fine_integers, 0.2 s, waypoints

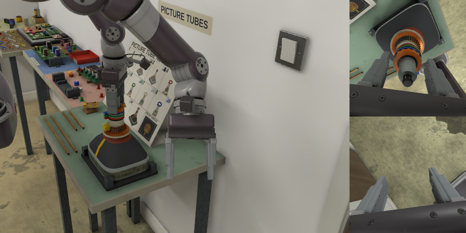R 405 -428 247, -31 -50 -81, -86 51 1, 74. L 439 -4 221, -1 0 -100, -67 -74 0, 63. Base. Camera 33 -895 690, 51 73 -46, 83 -56 3
40486,-42815,24698,12707,-22188,4025,7357,43886,-426,22092,-29300,11298,142,6293,0,0,0

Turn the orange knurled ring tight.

40451,-42847,24692,12705,-22187,4028,7357,43784,-417,22092,-29497,10775,153,6293,9,50,-6
